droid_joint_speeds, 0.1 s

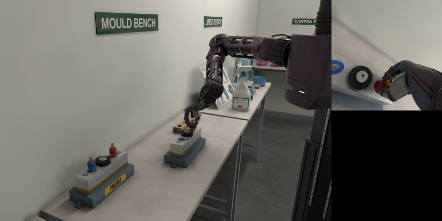R joints 100 67 -141 131 33 -82 134, 368 -326 118, -3 -2 -100, 59 -81 0, 17, tips 11 24 104, 19 54 105, 5 53 105, -8 36 47, -18 35 43. Torso joints 759. Base. Camera 703 755 559, -19 -93 -32, -98 19 0

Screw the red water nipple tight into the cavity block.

[0.55, -0.23, -0.58, 0.05, 0.19, 0.14, 0.27, 0.97, 0.005, 0.029, -0.020, -0.001, -0.014, -0.006, -0.006, -0.018, -0.016, 0.000, 0.000, 0.000, 0.000, 0.000, 0.000, -0.032, 0.000, 0.000, 0.00]
